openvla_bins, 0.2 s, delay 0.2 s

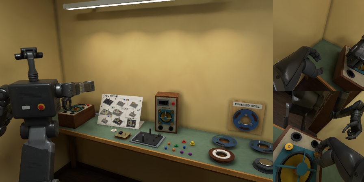R -667 164 2040, 2 96 26, -61 22 -76, 22, tips 15 28 125, 24 64 126, 6 65 126, -10 40 66, -21 39 60. L -875 127 1947, 66 59 47, 42 23 -88, 29, tips 15 -25 124, 24 -68 125, 6 -69 126, -10 -40 66, -21 -39 60. Base. Camera 836, -2 -96 -26

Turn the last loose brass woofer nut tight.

128 128 128 129 131 130 3 128 132 125 127 124 127 128 128 126 128 129 127 128 129 126 128 128 128 128 128 128 78 128 128 128 128 128 128 128 128 128 128 128 128 128 128 128 128 128 128
